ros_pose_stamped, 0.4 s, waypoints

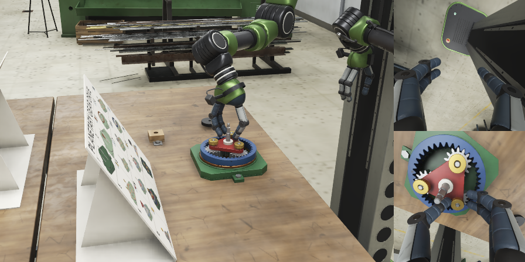R 500 127 75, 0 0 -100, 47 -88 0, 28, tips 0 -23 146, 12 22 146, -12 22 146. L 41 65 112, -1 0 -100, -97 -25 1, 70, tips 0 44 146, 12 -42 147, -12 -44 146. Base. Camera 1010 1247 622, -32 -86 -41, -94 35 0
right_pose: {position: {x: 0.5001, y: 0.1268, z: 0.0748}, orientation: {x: -0.971, y: -0.240, z: 0.001, w: 0.000}}
right_gripper: {position: 0.0281}
right_thumb: {thumb_x: 0.0000, thumb_y: -0.0234, thumb_z: 0.1456}
right_index: {index_x: 0.0115, index_y: 0.0217, index_z: 0.1464}
right_middle: {middle_x: -0.0115, middle_y: 0.0218, middle_z: 0.1463}
left_pose: {position: {x: 0.0409, y: 0.0651, z: 0.1122}, orientation: {x: 0.789, y: -0.614, z: -0.004, w: 0.001}}
left_gripper: {position: 0.0697}
left_thumb: {thumb_x: 0.0000, thumb_y: 0.0438, thumb_z: 0.1456}
left_index: {index_x: 0.0115, index_y: -0.0423, index_z: 0.1470}
left_middle: {middle_x: -0.0115, middle_y: -0.0436, middle_z: 0.1463}
base: {forward: 0.0000, left: 0.0000, turn_left: 0.000}

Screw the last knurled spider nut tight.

right_pose: {position: {x: 0.4898, y: 0.1276, z: 0.0747}, orientation: {x: -0.918, y: -0.397, z: -0.001, w: 0.000}}
right_gripper: {position: 0.0243}
right_thumb: {thumb_x: 0.0000, thumb_y: -0.0191, thumb_z: 0.1442}
right_index: {index_x: 0.0115, index_y: 0.0213, index_z: 0.1466}
right_middle: {middle_x: -0.0115, middle_y: 0.0215, middle_z: 0.1470}
left_pose: {position: {x: 0.0387, y: 0.0643, z: 0.1124}, orientation: {x: 0.789, y: -0.614, z: -0.004, w: 0.000}}
left_gripper: {position: 0.0701}
left_thumb: {thumb_x: 0.0000, thumb_y: 0.0435, thumb_z: 0.1456}
left_index: {index_x: 0.0115, index_y: -0.0432, index_z: 0.1470}
left_middle: {middle_x: -0.0115, middle_y: -0.0441, middle_z: 0.1464}
